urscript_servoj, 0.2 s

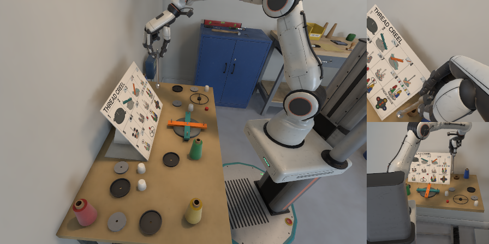R joints 52 30 71 15 74 -93, 572 -459 308, 1 -2 -100, 99 13 1, 16, tips 22 47 176, 34 85 178, 9 84 178, -14 60 80, -31 60 72. Torso joints 508. Base. Camera 634 458 666, -18 -72 -66, -98 18 8
servoj([0.9141, 0.5166, 1.2397, 0.2675, 1.2837, -1.6239])
rq_move(225)
set_thumb([0.022, 0.047, 0.176])
set_index([0.034, 0.085, 0.178])
set_middle([0.009, 0.084, 0.178])
set_ring([-0.014, 0.060, 0.080])
set_little([-0.031, 0.060, 0.072])
set_torso([0.508])
set_base([0.000, 0.000, 0.0000])

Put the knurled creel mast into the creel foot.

servoj([0.9217, 0.4357, 1.3406, 0.2334, 1.4720, -1.8935])
rq_move(252)
set_thumb([0.023, 0.066, 0.171])
set_index([0.032, 0.076, 0.175])
set_middle([0.009, 0.074, 0.174])
set_ring([-0.015, 0.062, 0.079])
set_little([-0.030, 0.060, 0.072])
set_base([0.000, 0.000, -0.0001])
